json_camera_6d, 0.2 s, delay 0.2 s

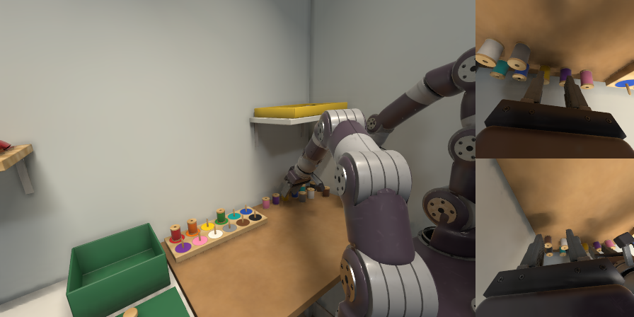R 435 77 828, -13 84 52, -82 21 -53, 44. L 216 140 919, -22 70 68, -87 17 -46, 41. Base. Camera 1246, -7 -97 -25
{"right": {"position": [0.435, 0.077, 0.828], "rotation": [0.555, 0.498, -0.666, -0.822, 0.205, -0.531], "gripper": 0.044}, "left": {"position": [0.216, 0.140, 0.919], "rotation": [0.440, 0.693, -0.571, -0.870, 0.170, -0.463], "gripper": 0.041}, "base": [0.000, 0.000, 0.000]}

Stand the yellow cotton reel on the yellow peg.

{"right": {"position": [0.435, 0.077, 0.828], "rotation": [0.555, 0.498, -0.667, -0.822, 0.204, -0.532], "gripper": 0.044}, "left": {"position": [0.226, 0.139, 0.950], "rotation": [0.438, 0.696, -0.569, -0.872, 0.174, -0.458], "gripper": 0.041}, "base": [0.000, 0.000, 0.000]}
